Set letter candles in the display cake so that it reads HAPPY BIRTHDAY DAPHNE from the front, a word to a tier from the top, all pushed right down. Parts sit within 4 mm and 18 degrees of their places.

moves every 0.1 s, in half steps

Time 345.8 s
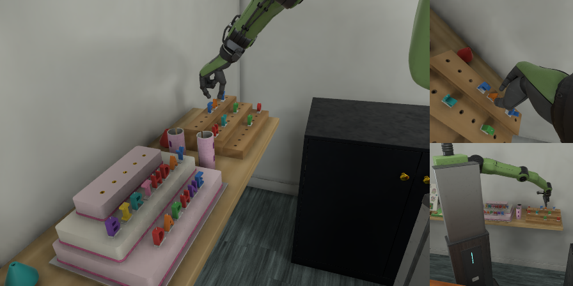C528 R494588495506599513404502528011t515529624i515565625m506544574r490540566e536503426

R500532497506518502500
R501526498506514502500
R501514498
hold
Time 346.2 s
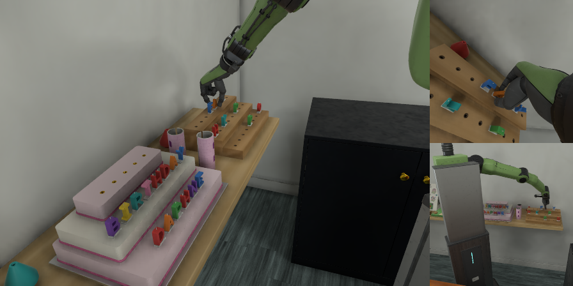C528 R494594495506599516407500538011t515529624i515565625m506544574r490540566e538504426

hold
Rt500504500i501496500
Rt500505500i501495500
Rt500505500i501495500
Rt500505500i500495500
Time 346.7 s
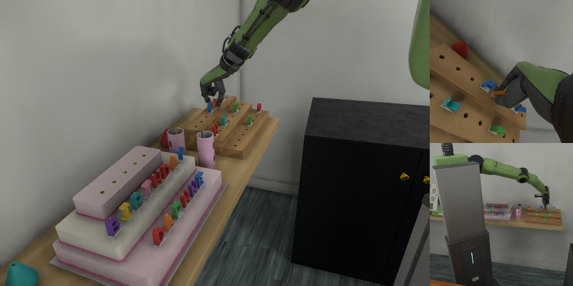C528 R494594495506599516407500538005t515533624i516561625m506544574r490540566e538504426

Rt500504500i500495500
Rt499505500i500495500
Rt500502499i501497499
Rt500507497i501494497m500500498r500500498
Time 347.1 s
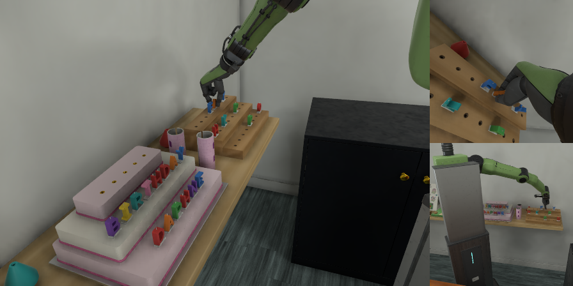C528 R494594495506599516407500537000t515536625i516558626m506544574r490540566e538504426

Rt501507497i501493497m500500497r500500497
Rt501508498i501493498m500500497r500500497
Rm500500497r500500497
Rm500500497r500500497
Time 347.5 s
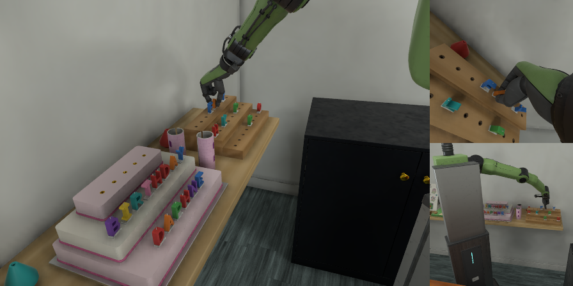C528 R494594495506599516407500537000t515537624i516557625m506544571r490540562e538504426

Rm500500497
Rm500500497r500501497
R498490499e500490500
R498478499m500500497e500478500
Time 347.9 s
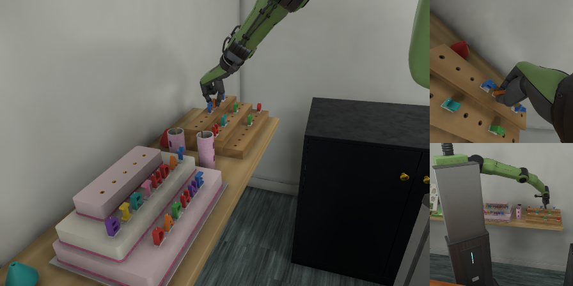C528 R494593495506599516407500538000t515537624i516557626m506544567r490541558e538504426

R501474498r500501499e500474500
R501482498e500482500
hold
hold
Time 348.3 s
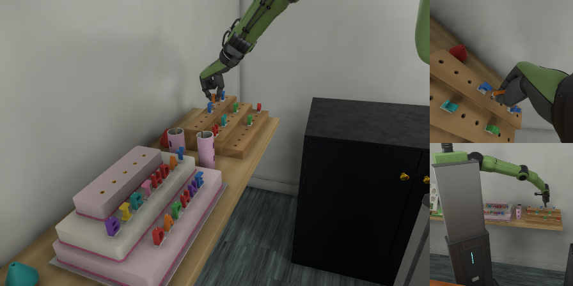C528 R494589495506598516407500537000t515537624i516557626m507544565r490542557e538500426

hold
hold
hold
R500476503496490499500
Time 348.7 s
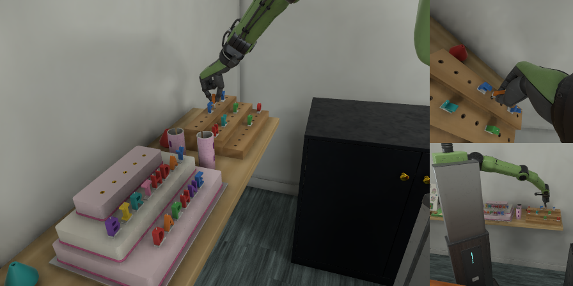C528 R494589495506599515407500537000t515537624i516557626m507544565r490542557e538500426

R493452503492478497500
R467442494494468498500
R436450477497464500500
R410478454502466501500
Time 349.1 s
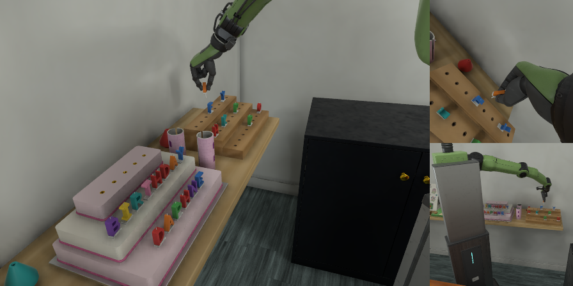C528 R484578492504599514401502513000t515537624i516557626m507544565r490542557e533496427

R395510434506472502500
R396528422509480504500
R403532415511484505500
R413530412513490506500
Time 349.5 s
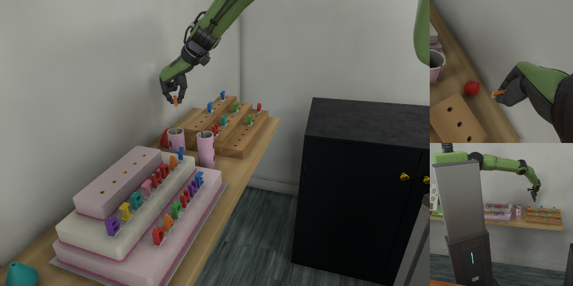C528 R464583477499598520400499499000t515537624i516557626m507544565r490542557e526492427

R422526409514494508500
R431520407513496509500
R441516403513498509500
R448512393515504510500t502507498
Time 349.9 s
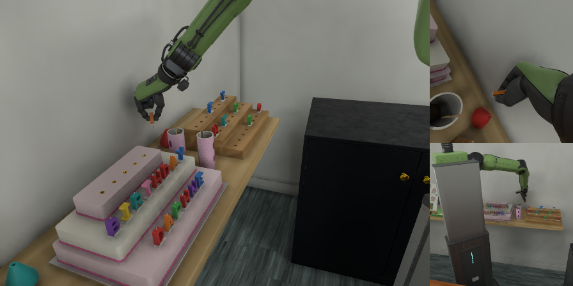C528 R449588456493595530400494496000t515537624i516557626m507544565r490542557e525492426

R453504382515508513500
R461492375512512514500
R469482371508516513500
R476472371504520512500
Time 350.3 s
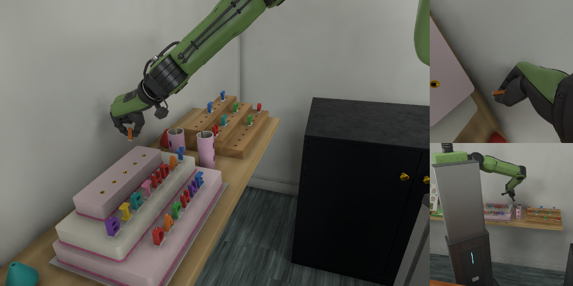C528 R440586426487591540402483506000t516537624i516557626m507544565r490542557e528501424

R480464371501520508500
R487460372497520505500
R491456374492522501500
R495454374487522498500
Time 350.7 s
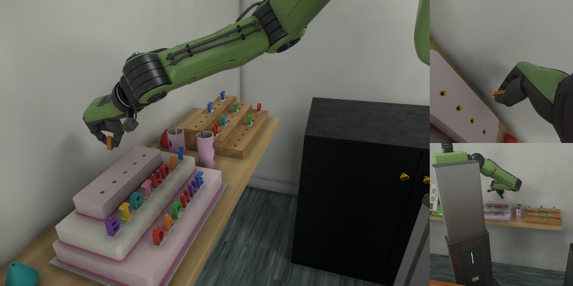C528 R437577398491592538404481522000t516537624i516557626m507544565r490542557e530522414

R498456377482520495500
R503460380480516491500
R506464387479512485500
R507472407480508486500
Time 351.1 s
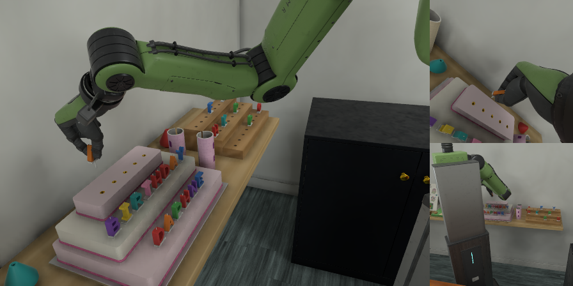C528 R439568372502597524407493535000t516537624i516557626m507544565r490542557e523541394

R505480433485506490500
R503490468
R500498490497500498500
hold
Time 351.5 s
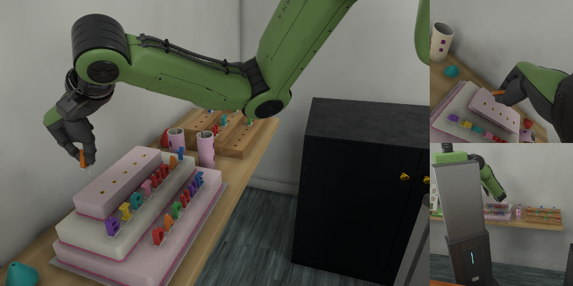C528 R440566366505598519407498537000t516537624i516557626m507544565r490542557e518545385

R500500500
B500500498
B500500489
B500500476
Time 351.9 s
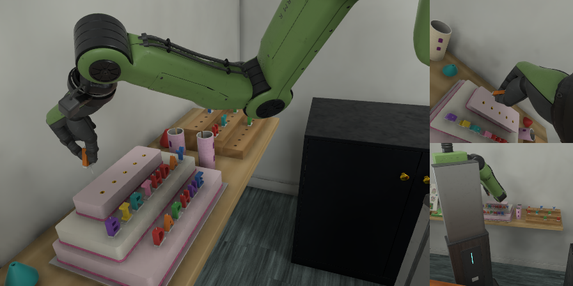C528 R441566368506598519408498539000t516537624i516557626m507544565r490542557e519545386

B500500468
R502500504 B500500473
R502500501
R500500497
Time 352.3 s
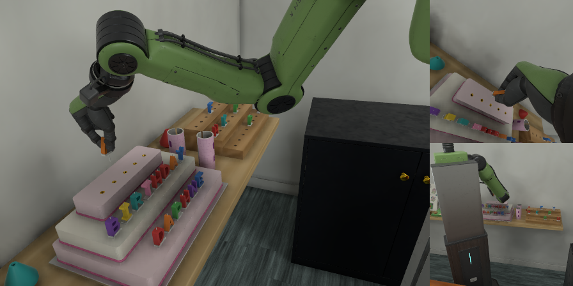C528 R445567377507598518410498544000t516537624i516557626m507544565r490542557e525545390

hold
hold
hold
hold
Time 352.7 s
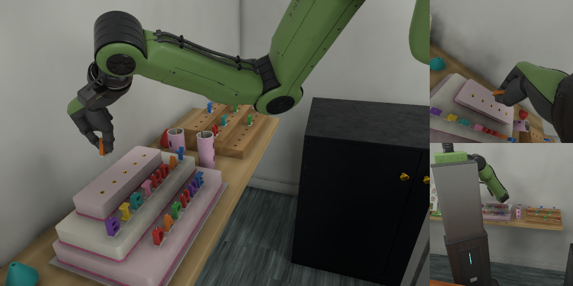C528 R445567376507598518410498544000t516537624i516557626m507544565r490542557e525545389

hold
hold
R501522498498498499500
R503544500498496499500
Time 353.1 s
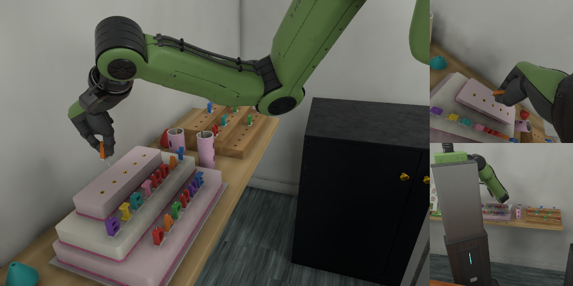C528 R445570376507598518410499543000t516537624i516557626m507544565r490542557e526546389

R503546500497494500500
R503538500497494500500
R500530500
R500524500498498499500
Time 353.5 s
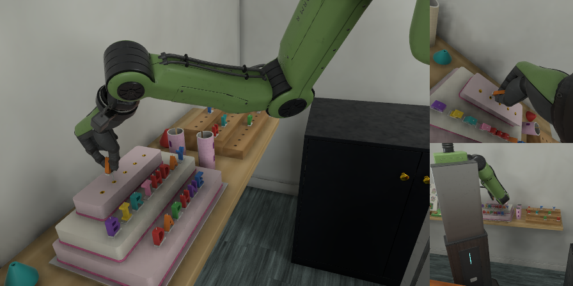C528 R445578376507598516408500540000t516537624i516557626m507544565r490542557e530547389

R500520500500496500500
R500520500499496502500
R500520500
R500520500498498499500
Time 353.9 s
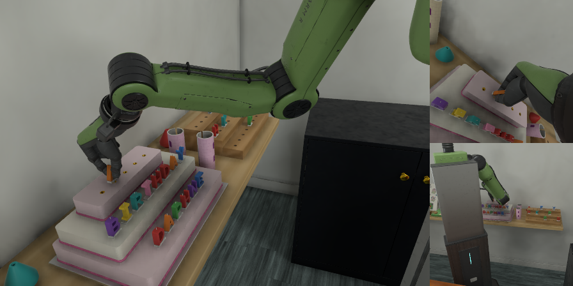C528 R445582376507599516408500538000t516537624i516557626m507544565r490542557e532548389

R500512500
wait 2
R500500500t500504499i500496499
R500498500t499500500i500499500
Rt500498500i500501500
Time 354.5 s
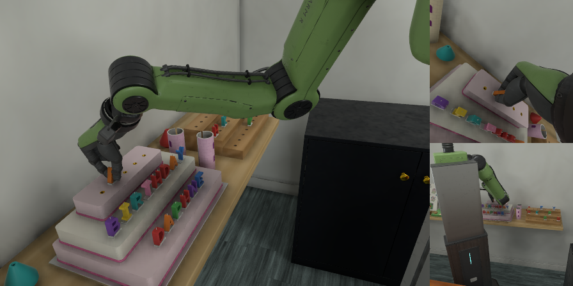C528 R445583376507599516407500538000t516536625i516558626m507544565r490542557e532548389

R500498500t500497500i500503500
R500496500t501497500i500504500
R500492500500500500500t500494500i499506500m500500502r500499502
R500474500502504501500m500501504r500499505
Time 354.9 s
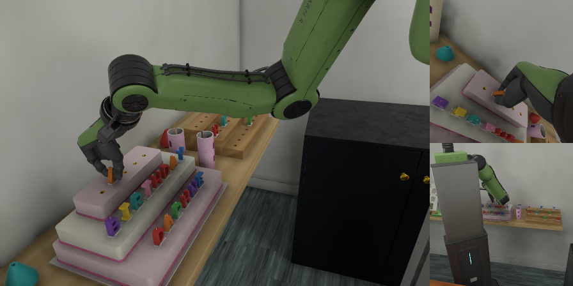C528 R445582376507598516407500538005t516533625i516561626m507544565r490542557e532548389

R501456506504508501500t499497500m500500504r500499506
R510448534511512498500m500501504r500499505
R521452568519516497500m500500502r500499503
R530476599526518494500m500500502r500500502
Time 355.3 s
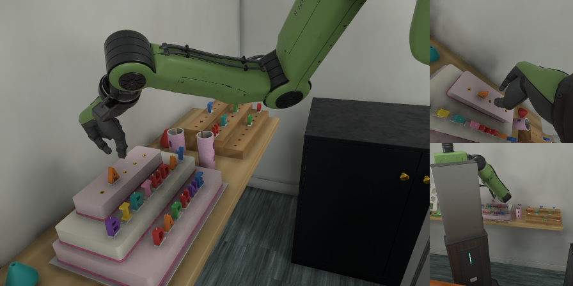C528 R447572384509597523411497546011t515529625i515565626m507545570r490540565e529543395

R537502618529516491500m500500502
R540514624530514489500r500500501
R540518624529510491500m499500502
R542522622527508490500
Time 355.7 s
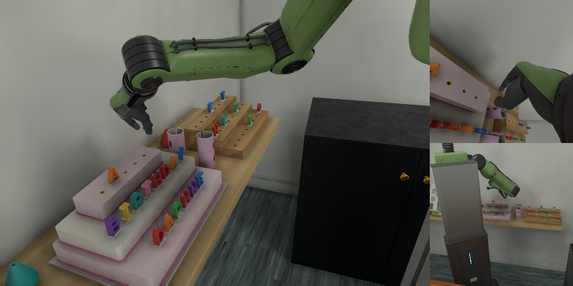C528 R456574411519589542416492554011t515529625i515565626m506545572r490540566e534530411

R542522622526508491500
R542522622523506492500m500499501
R546520623523506492500
R549518622521506490500
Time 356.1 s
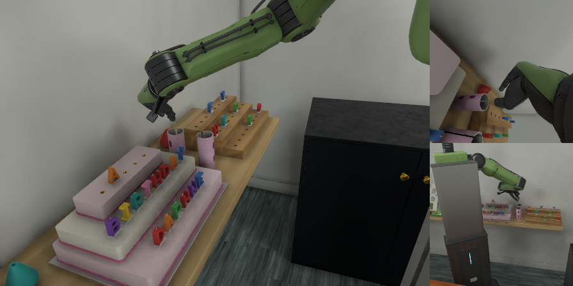C528 R465579439527578556418488556011t515529625i515565626m506544574r490540566e538517421

R548516619517504493500
R550514620516500494500
R553512620513500495500
R556510619511498495500
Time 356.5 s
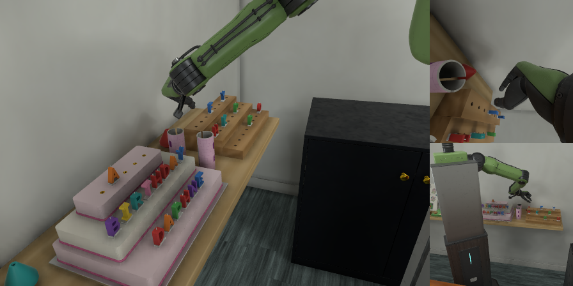C528 R476582466532569565418485556011t515529625i515565626m506543574r490540566e540506426

R558506619508498496500
R561502618503496495500
R563496615499492494500
R564488611495488494500
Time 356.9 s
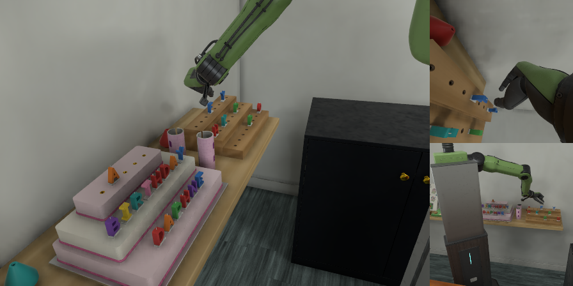C528 R487583489532566568416486553011t515529625i515565626m506543574r490540566e540497429

R561482601490488493500
R549478576489490492500
R537480552489490492500
R518488527492494494500
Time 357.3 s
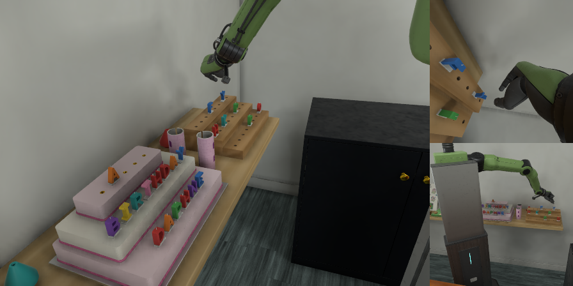C528 R499579509530569566412495546011t515529625i515565626m506543574r490540566e538490431

hold
hold
hold
hold
hold
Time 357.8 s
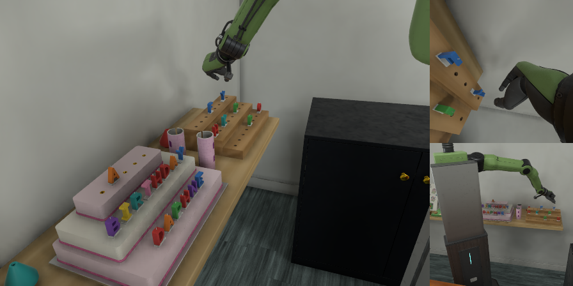C528 R500578511530570564411497545011t515529625i515565626m506543574r490540566e538490431

R501508498e500508500
R500522500e500522500
R500532500e498532499
R500526500e497526500
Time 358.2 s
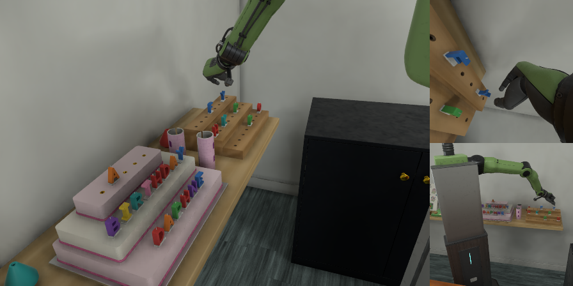C528 R500583511530571564411497545011t515529625i515565626m506543574r490540566e538494431

R500512500e500512500
hold
hold
R500502500494496498500
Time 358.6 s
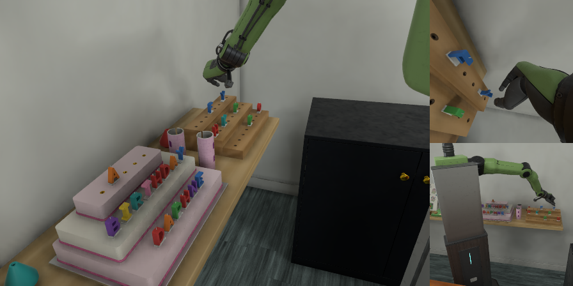C528 R500584511530571564411498545011t515529625i515565626m506543574r490540566e538495431

R502510501488492499500
R502524501490492500500
R503538500494490501500
R501540498499492502500
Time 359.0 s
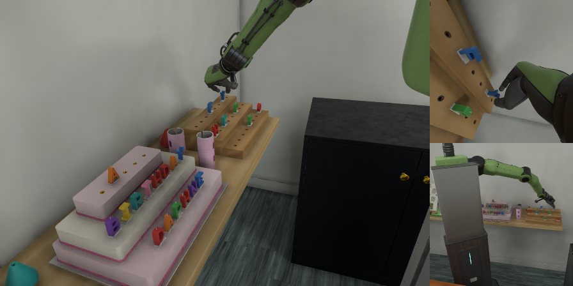C528 R501590511526575561408500539011t515529625i515565626m506543574r490540566e542502430

R498534499
R496518499500498500500
R497506498500498500500
hold
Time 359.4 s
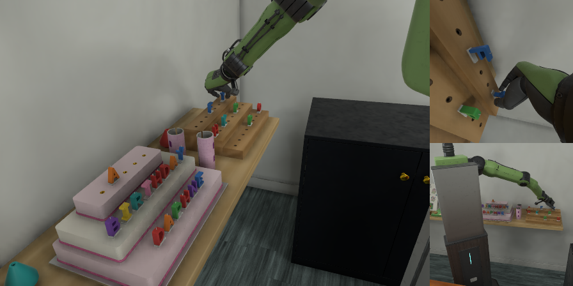C528 R500594511525574562407500537011t515529625i515565626m506543574r490540566e544510427

R500498500
Rt500505500i501494500
Rt500506500
Rt500506500i501493500
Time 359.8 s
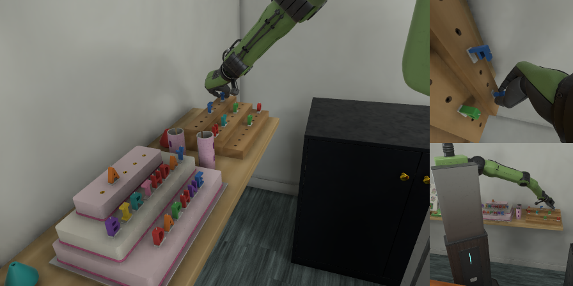C528 R500593511525575562407500537003t515533625i516560626m506543574r490540566e544510427

Rt500506500i500493500
Rt500506500i500494500
Rt500503499i500496499
Rt501507497i502492496m500500498r500500498
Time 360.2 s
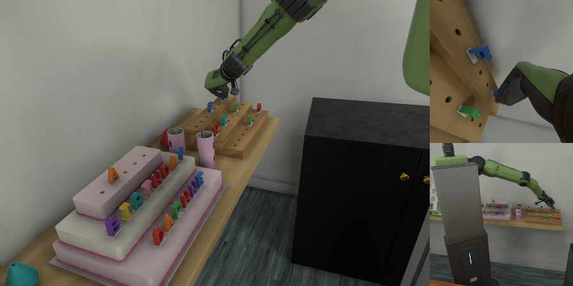C528 R500593511525574562407500537000t515535625i516557627m506543574r490540566e543510427

Rt501508496i502491496m500500497r500500497
R500498500t501510497i502490497m500500497r500500497
R500488500500502500500i501491498m500500497r500500497
R500476500m500500497r500500497
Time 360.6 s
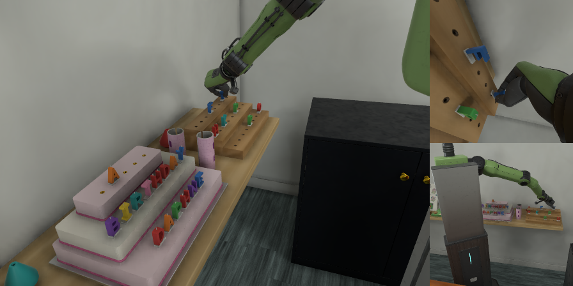C528 R500592511525575562407500538000t515536624i516556626m506544570r490540562e543508428

R502464501501504498500
R500458497503510500500i501490497m500500497r500501497
R496462488520516499500
R494470477539520500500m500500497r500501498
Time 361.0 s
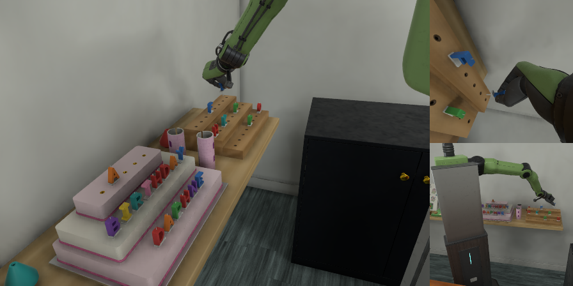C528 R500583510531568567411496546000t515536625i516556626m506544567r490541558e539496431

R489472453546520500500
R482472429541518497500
R470478403531514495500
R462482380519512494500
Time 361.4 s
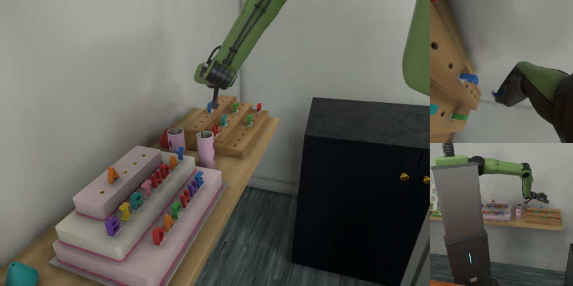C528 R495578493540548578417483553000t515536625i516556626m506544565r490542558e537496430

R457484370509510494500
R458484368501508496500
R461482370494506498500
R462480369489506502500
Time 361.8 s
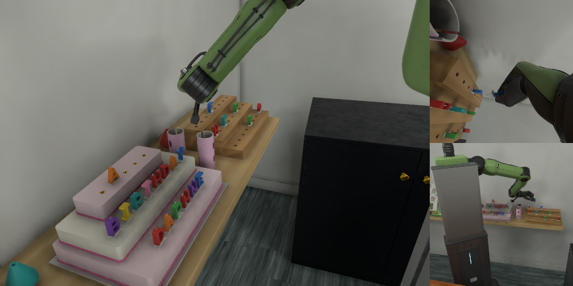C528 R487574464545548576420485558000t515536625i516556626m506544565r490542558e538503429

R462478369483504503500
R464476370481502503500
R465476375477500506500
R468476382475498507500
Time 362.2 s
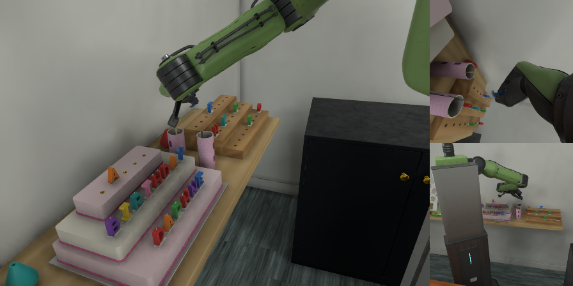C528 R479569436544560567421490560000t515536625i516556626m506544565r490542558e538514425

R476478405478498507500
R482484431485498504500
R491492464492498501500
R495498489497500500500
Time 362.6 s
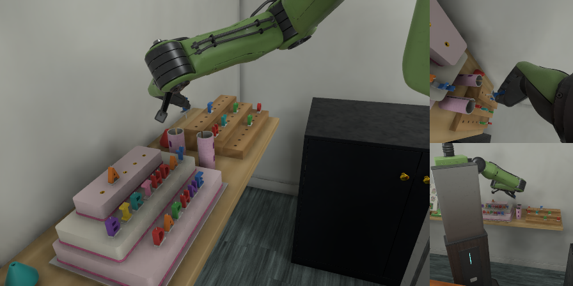C528 R477566424541567561420494560000t515536625i516556626m506544565r490542558e537522421

hold
hold
B500500501
B500500511
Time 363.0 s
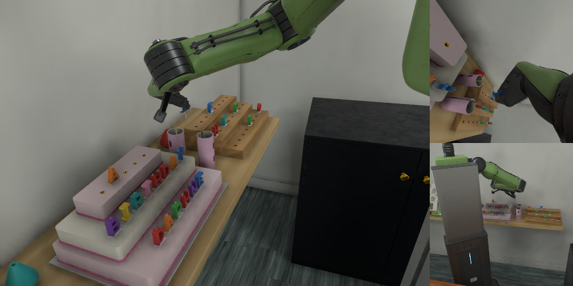C528 R476566424541568561420494560000t515536625i516556626m506544565r490542558e537523421

B500500528
B500500545
R498500496 B500500555
R498498496 B500500556
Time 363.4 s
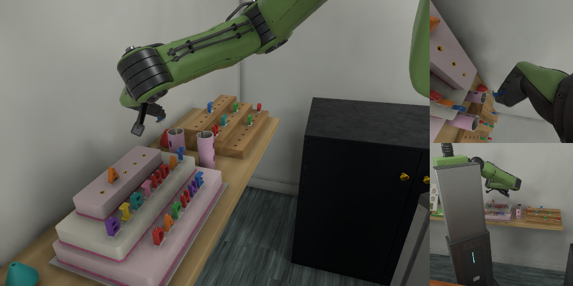C528 R461566409532568566413494548000t515536625i516556626m506544565r490542558e524523415

B500500549
B500500533
B500500514
R503502502
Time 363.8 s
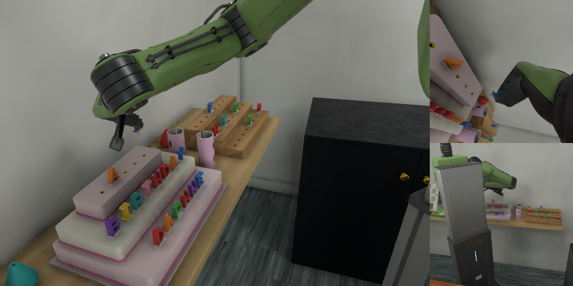C528 R453566399527568569409494541000t515536625i516556626m506544565r490542558e513523409

hold
R500500500
hold
hold
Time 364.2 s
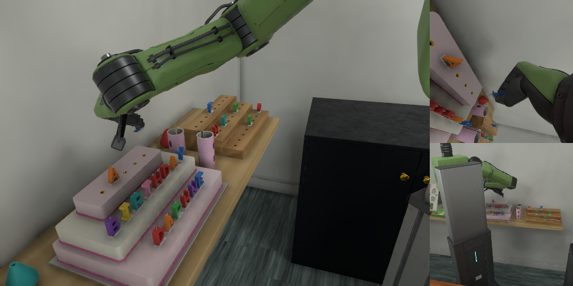C528 R454566399527568569409494541000t515536625i516556626m506544565r490542558e513523409

hold
R503518502497496505500
R504536505493492507500
R505540506491492506500
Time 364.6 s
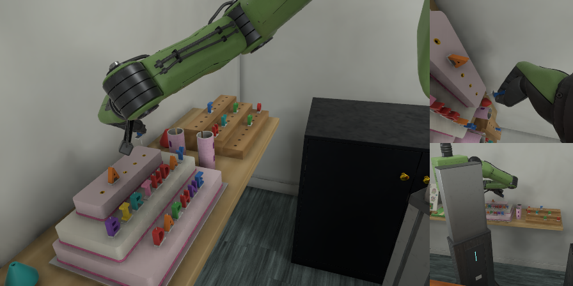C528 R454571400522571567408493538000t515536625i516556626m506544565r490542558e515521411

R504538505491494506500
R502532501492496501500
R500526500493498500500
R500524500496498499500
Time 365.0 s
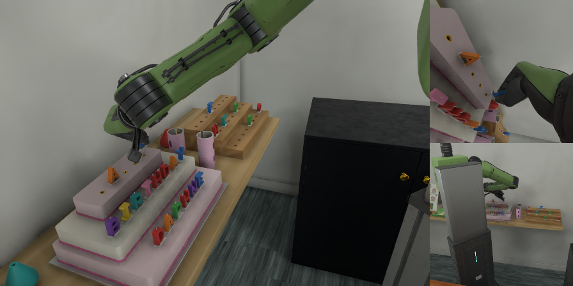C528 R454578401519575564407493536000t515536625i516556626m506544565r490542558e518521412

R499522502496498499500
R499522502496500499500
R500522500496500499500
R500512500
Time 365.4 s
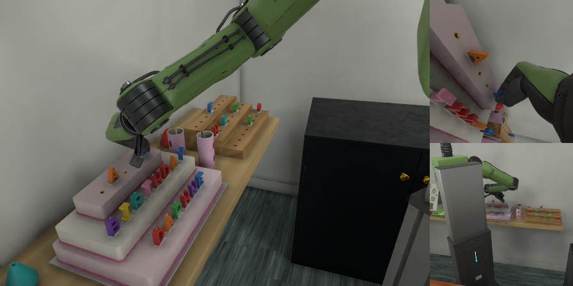C528 R454583401520577561407495536000t515536625i516556626m506544565r490542558e519523411

R500504500
hold
Rt501508498i502489496m500501499r500501499
R499502502501500498500t501506498i502492497
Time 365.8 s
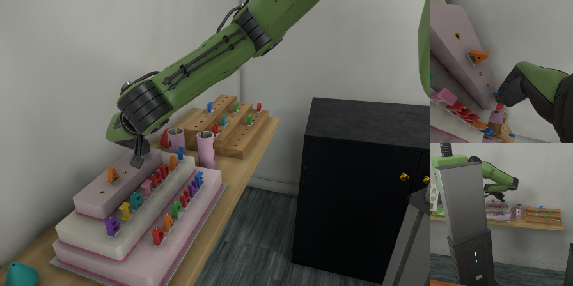C528 R454583401520577561407495536000t514536625i516556626m506544565r490542558e519523411

Rt500502499i500498499m500499500r500500501
R500500500t500500499i499501501m500499501r500499501
Rt500499500i499503500
R500498500t500497500i499503500
